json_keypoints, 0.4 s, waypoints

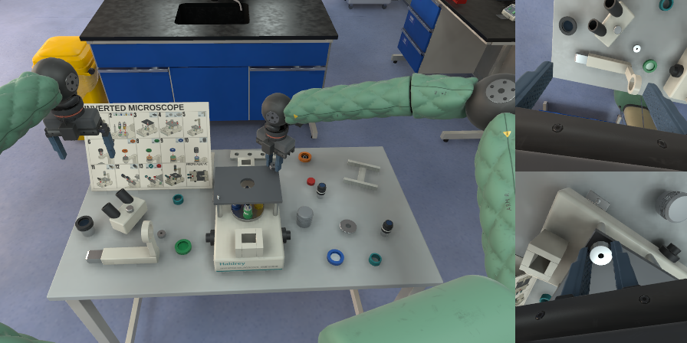R 781 97 172, 0 0 -100, -70 -72 0, 25. L 669 585 338, 0 0 -100, 0 -100 0, 110. Camera -24 206 950, 71 -5 -71, -6 -100 2
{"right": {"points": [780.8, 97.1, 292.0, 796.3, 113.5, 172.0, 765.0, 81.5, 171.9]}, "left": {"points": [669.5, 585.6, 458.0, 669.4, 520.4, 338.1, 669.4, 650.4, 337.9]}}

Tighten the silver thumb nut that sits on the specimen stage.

{"right": {"points": [780.8, 97.0, 293.9, 797.0, 95.2, 173.9, 763.8, 97.4, 174.0]}, "left": {"points": [669.4, 585.0, 458.5, 669.4, 520.0, 338.5, 669.4, 650.0, 338.4]}}
